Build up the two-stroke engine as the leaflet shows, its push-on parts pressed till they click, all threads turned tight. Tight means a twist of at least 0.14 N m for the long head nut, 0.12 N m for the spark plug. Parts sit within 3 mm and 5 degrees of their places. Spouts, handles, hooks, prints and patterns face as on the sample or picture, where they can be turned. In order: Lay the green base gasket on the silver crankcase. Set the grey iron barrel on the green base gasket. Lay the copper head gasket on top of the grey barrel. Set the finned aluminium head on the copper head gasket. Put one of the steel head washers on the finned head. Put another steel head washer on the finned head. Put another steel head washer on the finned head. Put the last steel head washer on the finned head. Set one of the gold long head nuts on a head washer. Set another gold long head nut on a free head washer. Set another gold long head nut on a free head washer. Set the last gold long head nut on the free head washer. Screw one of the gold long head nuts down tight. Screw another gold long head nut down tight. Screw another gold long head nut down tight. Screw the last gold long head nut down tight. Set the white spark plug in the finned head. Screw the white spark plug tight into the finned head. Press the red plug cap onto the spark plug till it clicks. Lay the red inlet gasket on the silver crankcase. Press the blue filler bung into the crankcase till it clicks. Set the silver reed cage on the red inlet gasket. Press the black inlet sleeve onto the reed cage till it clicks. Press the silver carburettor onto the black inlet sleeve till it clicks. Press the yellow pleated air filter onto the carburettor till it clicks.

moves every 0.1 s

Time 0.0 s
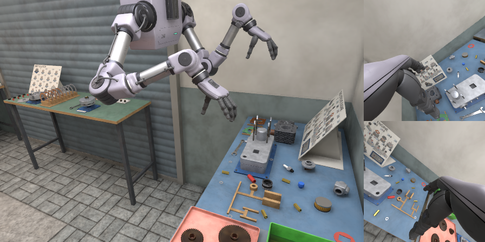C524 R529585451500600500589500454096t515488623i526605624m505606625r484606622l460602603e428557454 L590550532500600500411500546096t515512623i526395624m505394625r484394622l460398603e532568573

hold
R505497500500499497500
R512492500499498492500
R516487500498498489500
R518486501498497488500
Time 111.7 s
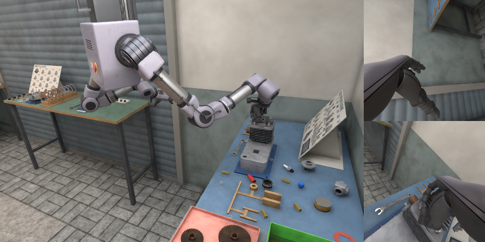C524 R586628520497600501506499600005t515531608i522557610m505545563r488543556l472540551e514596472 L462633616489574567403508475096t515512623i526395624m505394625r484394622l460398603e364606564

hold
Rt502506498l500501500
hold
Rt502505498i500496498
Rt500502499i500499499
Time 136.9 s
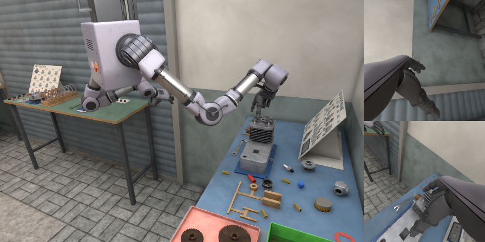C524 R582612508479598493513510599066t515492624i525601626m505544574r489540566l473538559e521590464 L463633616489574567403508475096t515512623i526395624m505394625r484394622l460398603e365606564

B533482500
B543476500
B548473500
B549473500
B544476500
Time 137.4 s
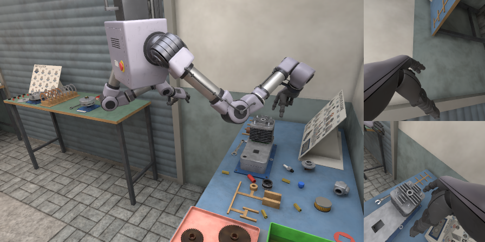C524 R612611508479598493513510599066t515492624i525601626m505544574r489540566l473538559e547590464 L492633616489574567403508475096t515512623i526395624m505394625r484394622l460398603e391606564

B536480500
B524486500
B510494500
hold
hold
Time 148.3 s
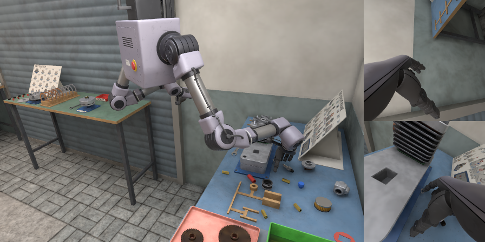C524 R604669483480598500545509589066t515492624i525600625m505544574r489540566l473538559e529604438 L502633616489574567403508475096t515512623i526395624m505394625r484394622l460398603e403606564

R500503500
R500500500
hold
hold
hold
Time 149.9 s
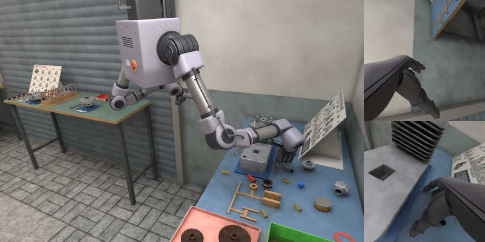C524 R605671482480598500545509589066t515492624i525601625m505544574r489540566l473538559e530604439 L502633616489574567403508475096t515512623i526395624m505394625r484394622l460398603e403606564

R503503498
R503503498
R503502498
R504502497
R505501497i500499501
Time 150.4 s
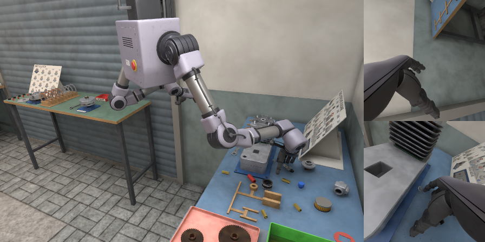C524 R607671482481598501545508589066t515492624i526602625m505544574r489540566l473538559e531603440 L502633616489574567403508475096t515512623i526395624m505394625r484394622l460398603e403606564

R504501497
R502501498i500498501
hold
hold
R499494500i500497501
R498489500499501501500
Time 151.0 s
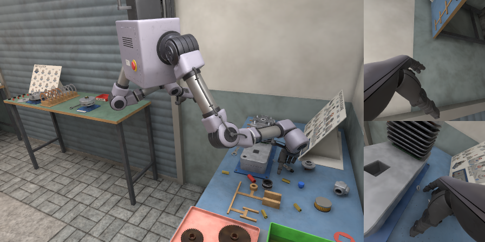C524 R608670481481598500545509589066t515492624i525601626m505544574r489540566l473538559e532603440 L502633616489574567403508475096t515512623i526395624m505394625r484394622l460398603e403606564

R495488501500501504500i500499500
R493491503502501507500i500501499
R492493505503501510500
R491496505503501511500
R489500505502501508500
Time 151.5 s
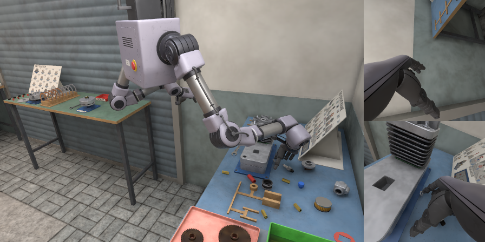C524 R604666483467594504546512588064t515492624i525596627m505544574r489540566l473538559e534602439 L502633616489574567403508475096t515512623i526395624m505394625r484394622l460398603e403606564

R489504505
R492508504500500501500
R496509502
R499505501
R500502500
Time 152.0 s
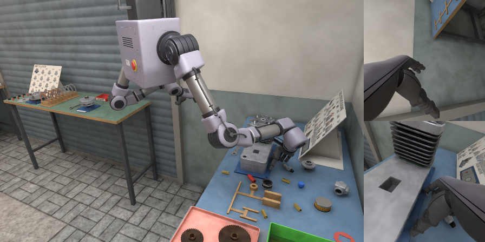C524 R600669485464593504546513588063t515492624i525596627m505544574r489540566l473538559e532603440 L502633616489574567403508475096t515512623i526395624m505394625r484394622l460398603e403606564

R501501499
R502500499i501506498
R503500498
R504500498i501507497
R504500498i501507497
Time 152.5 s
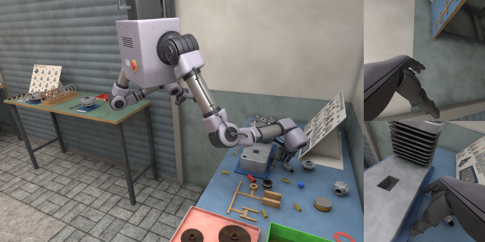C524 R601669484464593505546513588064t515492624i525598627m505544574r489540566l473538559e533603440 L502633616489574567403508475096t515512623i526395624m505394625r484394622l460398603e403606564

R504500498i501506496
R504501498i501507496
R503501498i500503498
R503501499i500499501
R503502499i500496502
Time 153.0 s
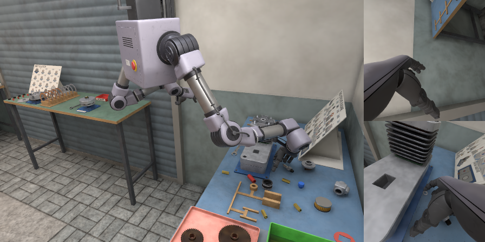C524 R603669483464593504546513588068t515492624i526605624m505544574r489540566l473538559e535602441 L502633616489574567403508475096t515512623i526395624m505394625r484394622l460398603e403606564

R502502499
R502502499i500498501
R502502499
R502502499
R501502499
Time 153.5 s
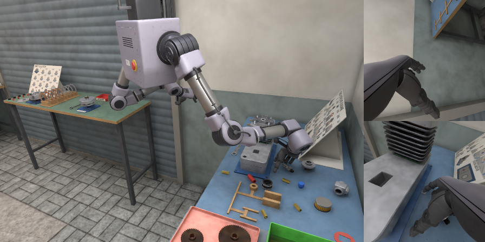C524 R604670483464593504546513588066t515492624i525601626m505544574r489540566l473538559e536602442 L502633616489574567403508475096t515512623i526395624m505394625r484394622l460398603e403606564

R501502499
hold
hold
hold
R501501499
R503501499499500499500
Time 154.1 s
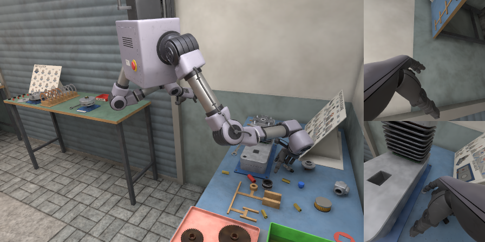C524 R605670482465593505546513588066t515492624i526602625m505544574r489540566l473538559e537602442 L502633616489574567403508475096t515512623i526395624m505394625r484394622l460398603e403606564

R505501500i500498501
R506501500498500498500
R506500500
R505501500498499498500
R505501500
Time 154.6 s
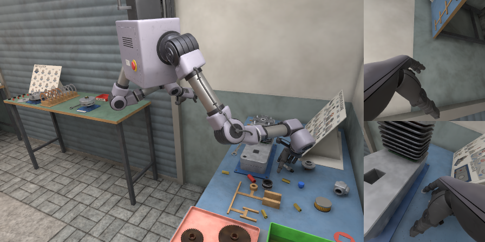C524 R608670482468595503545513588066t515492624i525601626m505544574r489540566l473538559e538601444 L502633616489574567403508475096t515512623i526395624m505394625r484394622l460398603e403606564

R505501500499500499500
R506501500499500498500
R506501500498500498500i500499500
R505500500498500498500i500499499
R505500500i500499499
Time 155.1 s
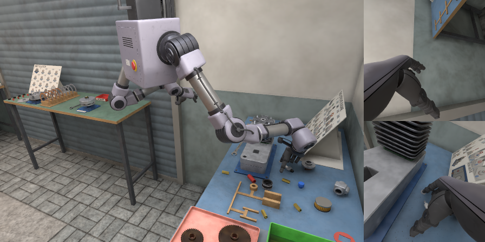C524 R612670482471596501546513588064t515492624i525597627m505544574r489540566l473538559e540601446 L502633616489574567403508475096t515512623i526395624m505394625r484394622l460398603e403606564

R505501500498500498500i500502498
R506501500i501505497
R505501500499500499500i501507496
R505501499498499498500i501507496
R505500500i501506497
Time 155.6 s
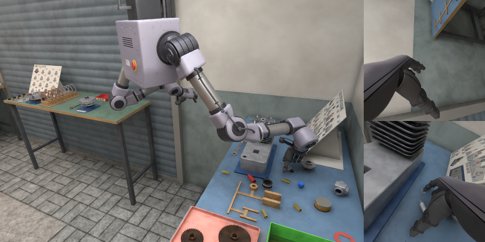C524 R615670482474597499545513588067t515492624i526604623m505544574r489540566l473538559e541601447 L502633616489574567403508475096t515512623i526395624m505394625r484394622l460398603e403606564

R506499500499500498500i500501501
R505499500i500497503
Ri500495503
hold
hold
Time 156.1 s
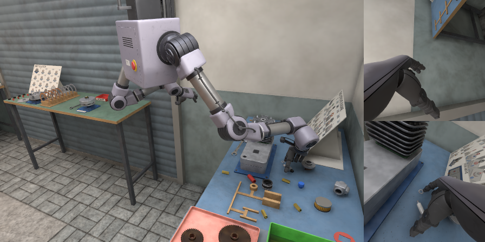C524 R616670482476597498545513588066t515492624i526602626m505544574r489540566l473538559e542600448 L502633616489574567403508475096t515512623i526395624m505394625r484394622l460398603e403606564

Ri500499500
hold
hold
hold
R500492502500502499500t500501500i500499500
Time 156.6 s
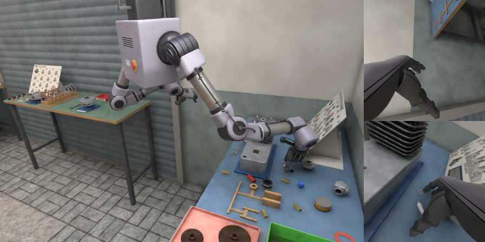C524 R616670482476597498546513588066t515492624i525601626m505544574r489540566l473538559e542601448 L502633616489574567403508475096t515512623i526395624m505394625r484394622l460398603e403606564

R500484503499504498500t500505500i500495500
R500486505499508496500t500508500i499492500
R500492508500512495500t500510500i499490499
R499498510500515494500t500510495i499490494
R500500510499516493500t500511490i499490490
